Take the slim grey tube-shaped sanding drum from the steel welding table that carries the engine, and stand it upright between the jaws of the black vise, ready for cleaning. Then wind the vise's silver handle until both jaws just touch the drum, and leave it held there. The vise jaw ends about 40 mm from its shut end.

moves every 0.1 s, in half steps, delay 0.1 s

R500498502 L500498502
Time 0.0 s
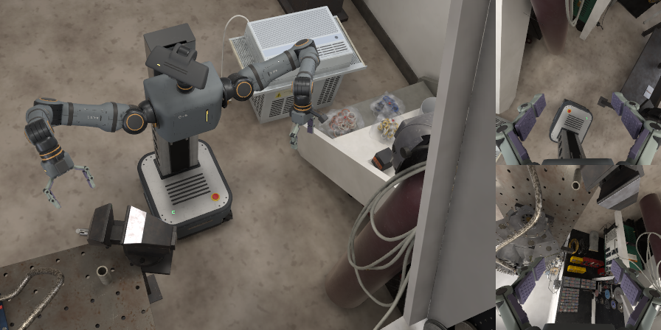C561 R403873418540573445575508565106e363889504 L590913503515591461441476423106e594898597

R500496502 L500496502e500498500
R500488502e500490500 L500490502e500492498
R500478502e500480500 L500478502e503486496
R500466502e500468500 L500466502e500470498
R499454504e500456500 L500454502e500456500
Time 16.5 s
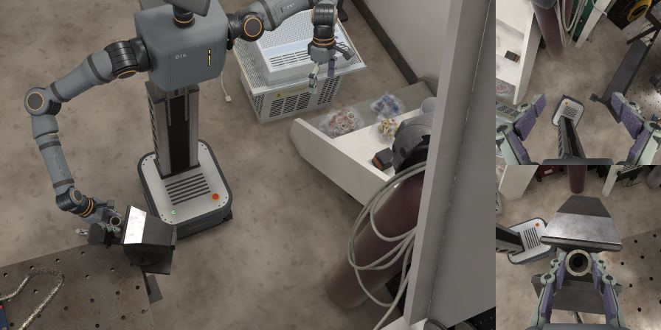C561 R423943426553585501502500400039e368861495 L590827503515591461441476423106e594812597

R500498502500500500500
R500498502500500500500
hold
hold
hold
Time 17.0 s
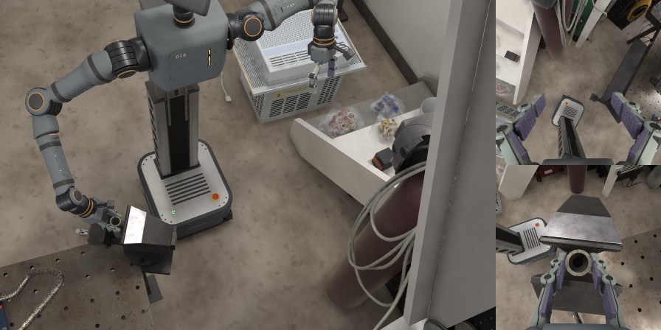C561 R423943426553585501502500400039e368862495 L590827503515591461441476423106e594812596

hold
R500498502498500500521
R500498502
hold
hold
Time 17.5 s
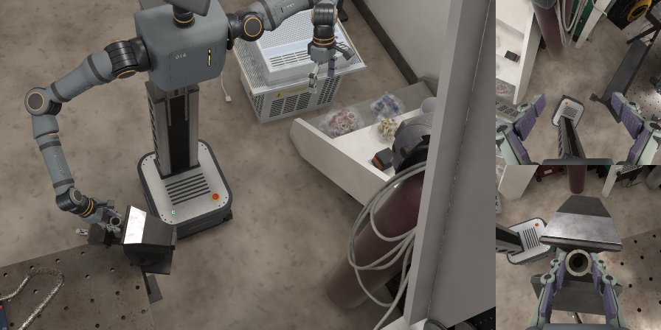C561 R423943426553585501502499400039e368861495 L590827503515591461441476423106e594812596

hold
hold
hold
hold
hold
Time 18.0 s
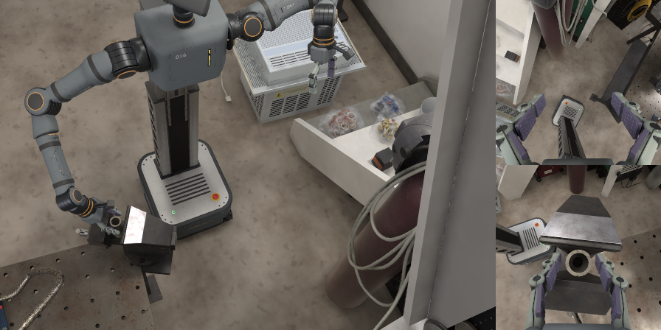C561 R423943426553585501502499400060e368861495 L590827503515591461441476423106e594812596

hold
R495488503500494500500
R492476503500488498500
R473460504503480496500
R454452508507474493468
R423460519508474485500
R399478528508478475460
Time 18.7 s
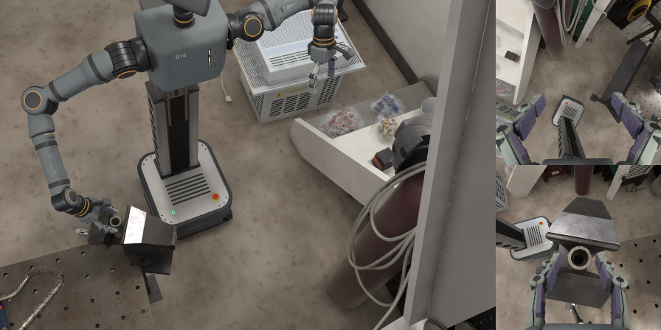C561 R420938426554584506511500401060e366856493 L590827503515591461441476423106e594812596

R386506537500486468460
R385532540491496464460
R397556542480506467461
R410572538472512472500
R427580530465518479500
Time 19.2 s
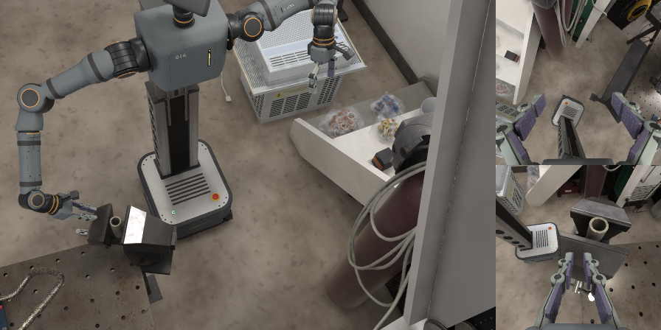C561 R399940432569572510519496402011e365854494 L590827503515591461441476423106e594812596

R440582524462522485500
R449582519461524490500
R456582514460526494500
R473578508464526497500
R492572501470522500500
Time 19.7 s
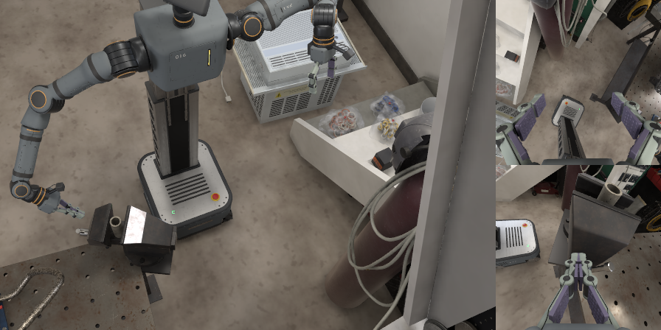C561 R386956437576562483504469405000e369867503 L590827503515591461441476423106e594812597

R514546484480514501500
R527520465
R525494451495502505500
R514482443497502508500
R503486434498504512500
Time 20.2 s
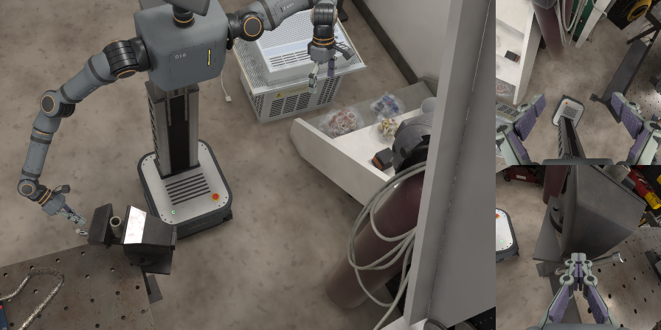C561 R388965433574559467495456410000e375876504 L590827503515591461441476423106e594812597

R497500423498510518500
R496530413496516526500
R494562414495522534500
R493596436497524536500
R494616469498524532500
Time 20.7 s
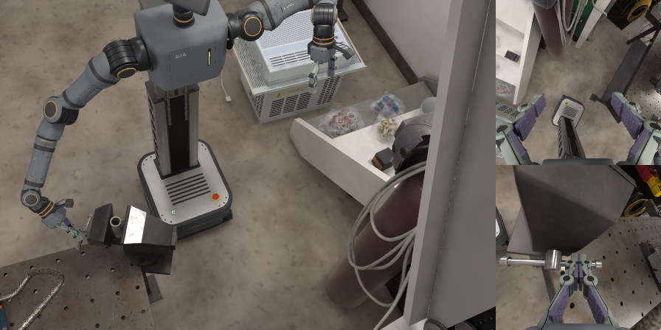C561 R388967418563567461495454411000e379878497 L590827503515591461441476423106e594812596

R500622516499520524500
R504614559498516516500
R506584600499508506500
R509550624501502496500
R510500633502494484500
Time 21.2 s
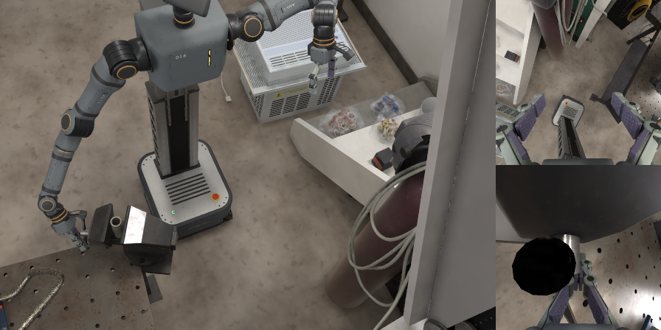C561 R387989420547575453490452413000e390887494 L590827502515591461441476423106e594812596

R511454623504488474500
R512412590503480466500
R513388554503476462500
R510382512503474464500
R507388477502476470500
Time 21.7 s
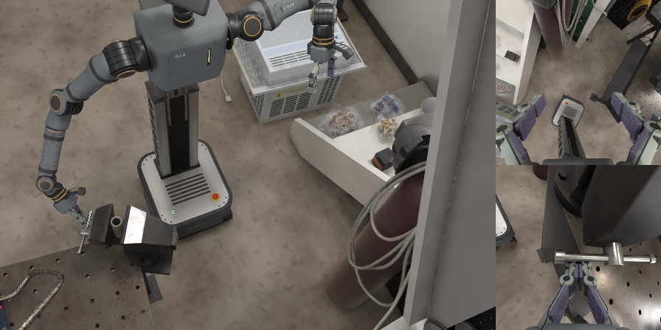C561 R389981441561568459490455411000e378881511 L590827503515591461441476423106e594812596

R504404446501480480500
R500424425499488492500
R499456409497498506500
R497484403496506518500
R496500425496508518500
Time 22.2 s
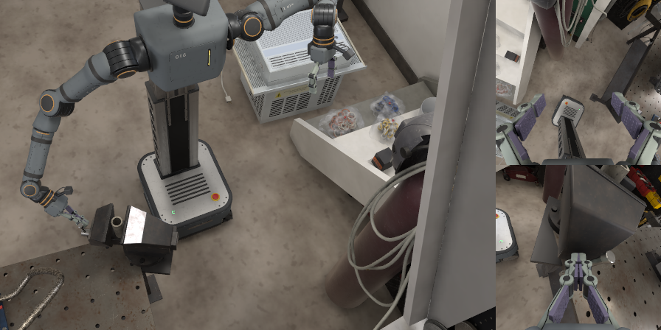C561 R390964431573560467495457410000e374875504 L590827503515591461441476423106e594812597

hold
hold
R498500498
R498498500500502500500
hold
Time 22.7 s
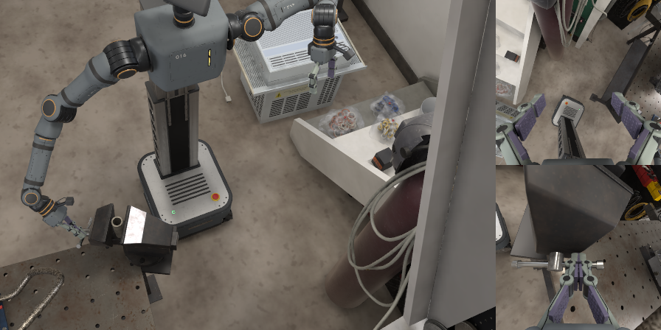C561 R389964421567565464496455411000e376876500 L590827503515591461441476423106e594812597

hold
hold
R498526471498508512500
R495556447497518524500
R494592445496524532500
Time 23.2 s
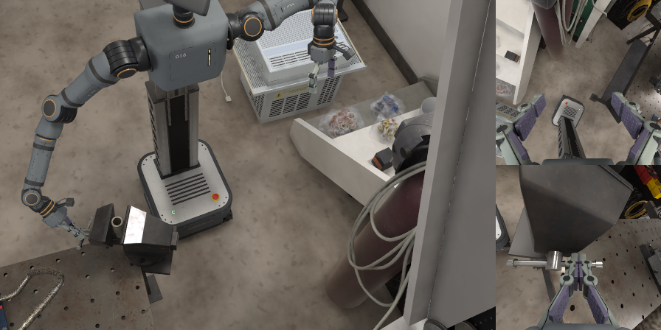C561 R389966420565566463495455411000e376876499 L590827503515591461441476423106e594812597

R497614467496524532500
R501622510496520526500
R505616551498516516500
R507588592499510506500
R509554620501502496500
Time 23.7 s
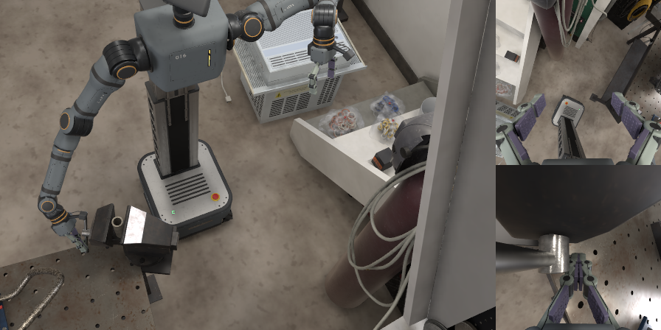C561 R388987418547575453490452413000e389886494 L590827502515591461441476423106e594812596

R510504631502494486500
R513458625503488476500
R513416595502480468500
R514390560503476462500
R510382516503474464500
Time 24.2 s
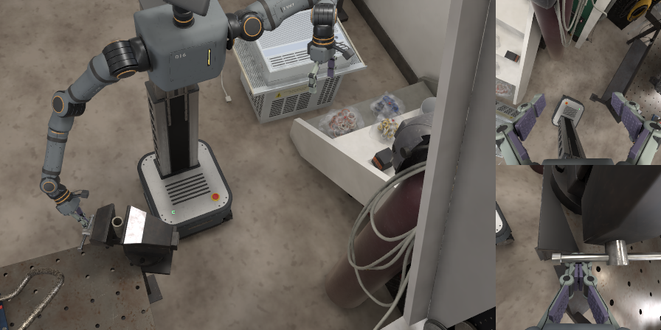C561 R390984439558569457489454412000e381884511 L590827503515591461441476423106e594812596

R509386479502474468500
R505402448501480480500
R502422426499488490500
R499452409497498506500
R496480396496506516500
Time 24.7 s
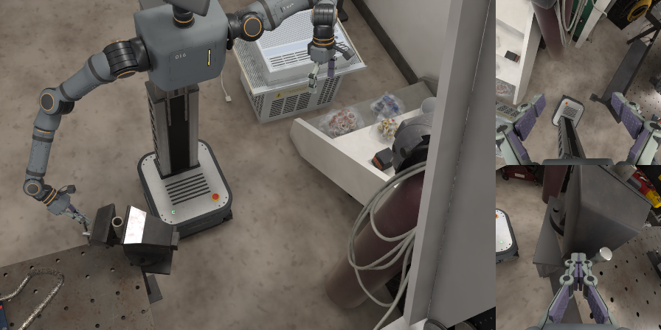C561 R391965433573559467494456410000e373875507 L590827503515591461441476423106e594812597

R495520394496514528500
R494554402495522534500
R492590428495526536500
R493612461495526534500
R497622506496522526500
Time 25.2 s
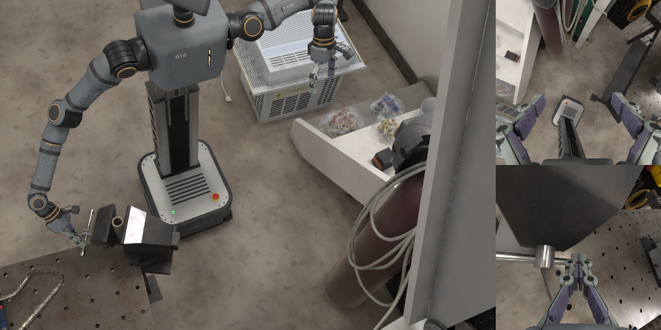C561 R390973414557571458493453412000e381880497 L590827503515591461441476423106e594812597

R503616549498516518500
R506594590501510508500
R508562618502504498500
R508512632502496488500
R510464631501488478500
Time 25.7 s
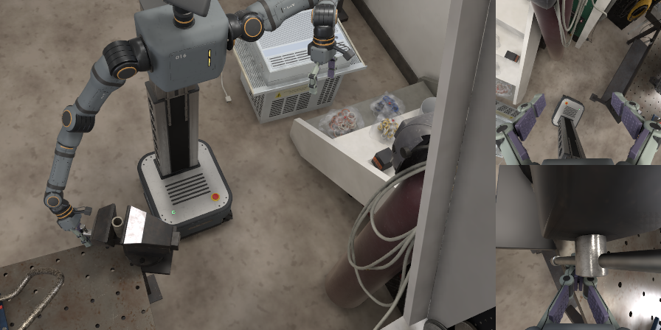C561 R391991426547575453489452413000e390888498 L590827502515591461441476423106e594812596

R510418602502482468500
R511390566503476462500
R509382519503474462500
R508386483502474468500
R505402450501480478500
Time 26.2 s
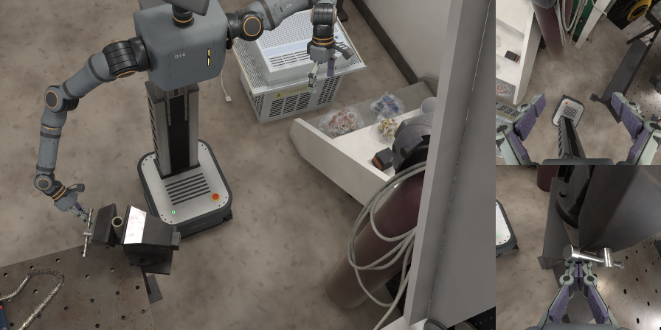C561 R392976441567563461491455411000e376879512 L590827503515591461441476423106e594812597

R502420430499486490500
R498448411497496504500
R498476399496506516500
R496516396496514528500
R495550406496520532500
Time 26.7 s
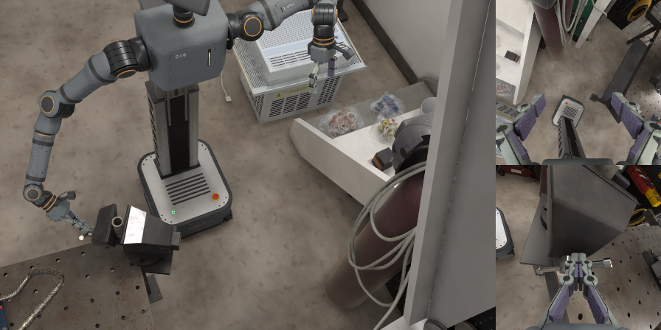C561 R392964425570562465495455411000e374875503 L590827503515591461441476423106e594812597

R494570430496522532500
R494576457496520526500
R497568481497516520500
R498558498498512514500
R501550510499508510500
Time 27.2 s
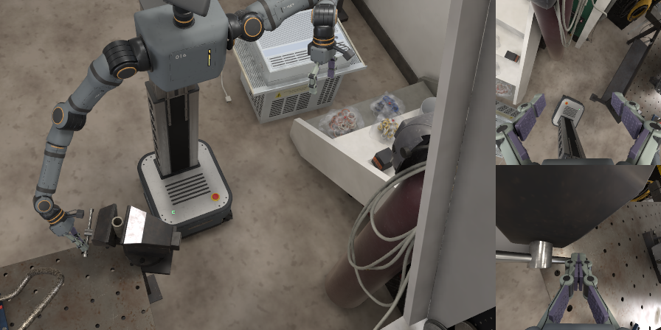C561 R391977413553572456492452412000e383882496 L590827503515591461441476423106e594812597

R500546514499506508500
R500532512
hold
R499506504502502502500
hold
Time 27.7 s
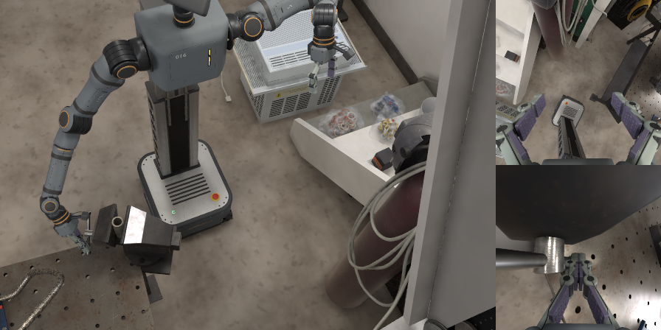C561 R391984415549574454491452413000e388886495 L590827503515591461441476423106e594812596

R499500504
hold
hold
R499500504
R499504506
R499508510
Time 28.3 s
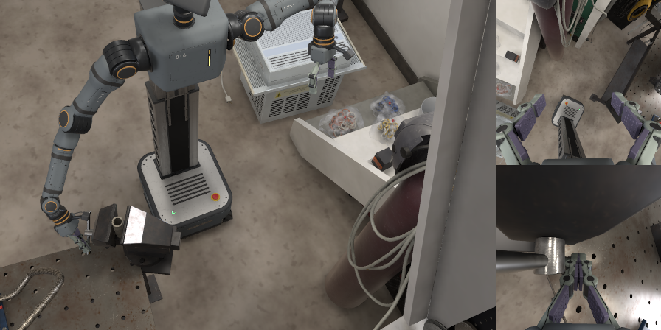C561 R391984415548575454491452413000e388886496 L590827503515591461441476423106e594812597

R500510512498500502500
R500510512
R500510512
R500510512500502500500
R500512512
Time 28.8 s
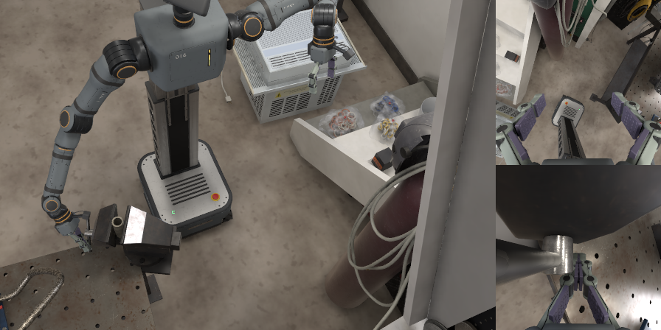C561 R391986417547575453491451413000e389887496 L590827503515591461441476423106e594812597

R502510512
R502510512
R502508512
R500508512
R500508512
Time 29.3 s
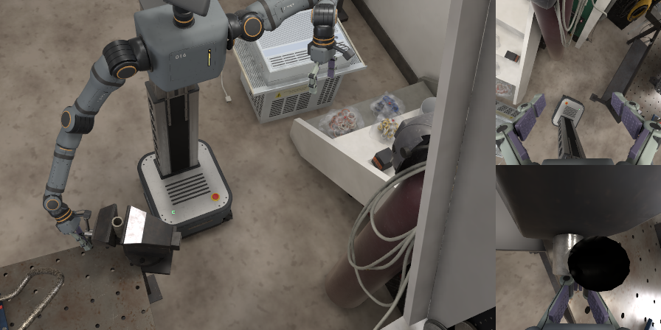C561 R391988419547575453490452413000e390887497 L590827503515591461441476423106e594812596

R500508512
R502506512
R502506512
R502506514500502500500
R502506514
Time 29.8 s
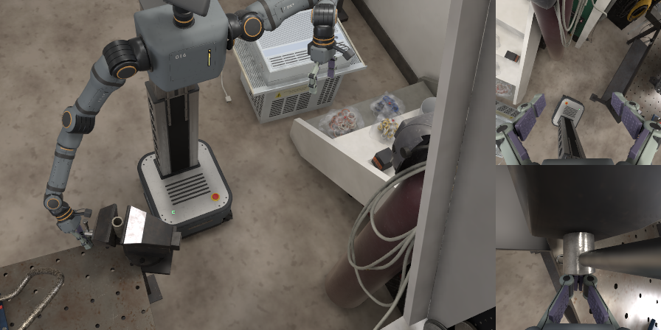C561 R391990421547575453490452413000e390888497 L590827503515591461441476423106e594812596

R502506516
R504504517
R503504519
R503504519
R500498502
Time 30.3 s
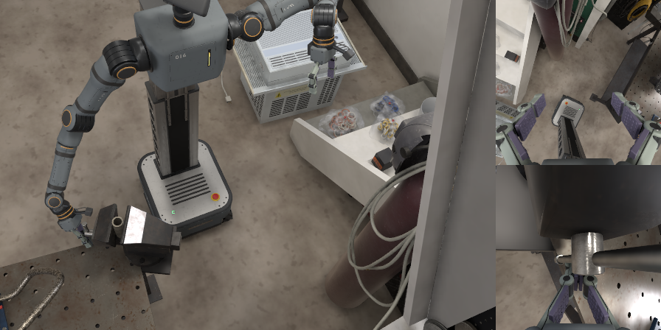C561 R391991422546575453490452413000e390888499 L590827502515591461441476423106e594812596

R500498500
R502498498
hold
hold
hold
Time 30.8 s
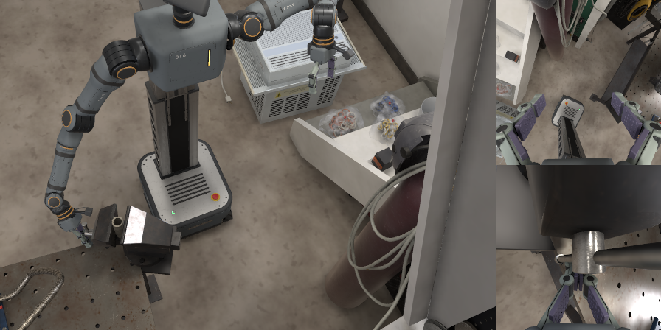C561 R391991422546575453490452413000e390888498 L590827503515591461441476423106e594812596

R502498502
R490494503
R475486505500500500510
R456468508500500500507
R441448514500500500533
R434422521
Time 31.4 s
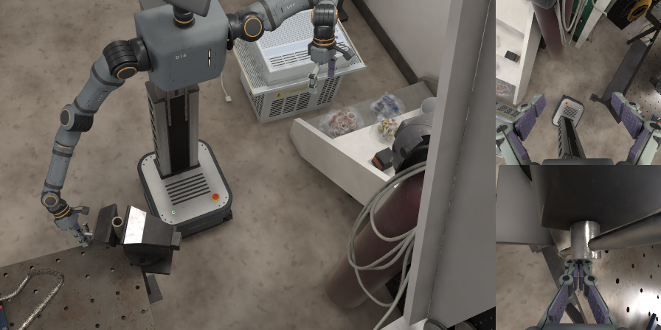C561 R387988423546575453490452413003e388887499 L590827503515591461441476423106e594812597

R437404530498500500540
R451396534498498498540
R467400532500498498540
R482418526500498498540
R492440517500500498540
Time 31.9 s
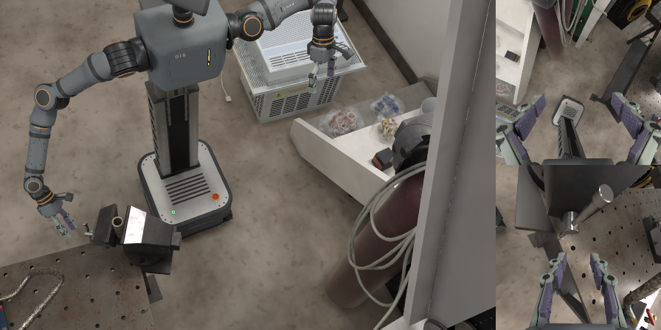C561 R376970428546575453490452413049e370871508 L590827503515591461441476423106e594812597

R496464512500500498540
R497482506500500498536
hold
hold
hold
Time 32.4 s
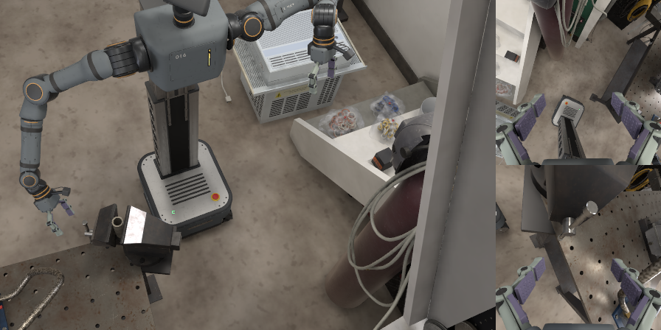C561 R375965430547575453490452413106e364860508 L590827503515591461441476423106e594812597

hold
hold
hold
hold
hold
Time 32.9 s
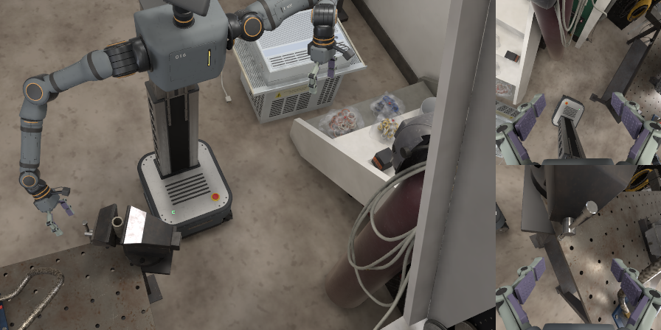C561 R375964430547575453490452413106e364861508 L590827503515591461441476423106e594812597

hold
hold
hold
hold
hold
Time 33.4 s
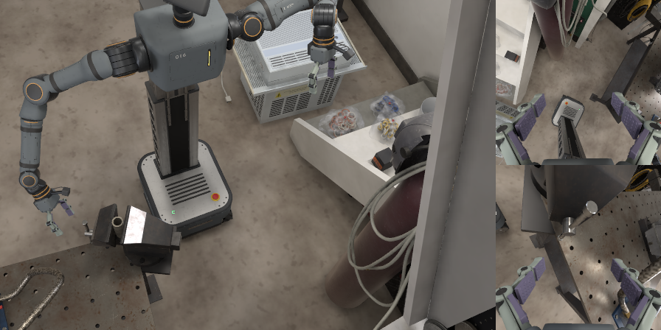C561 R375964430547575453490452413106e364861508 L590827503515591461441476423106e594812597

done
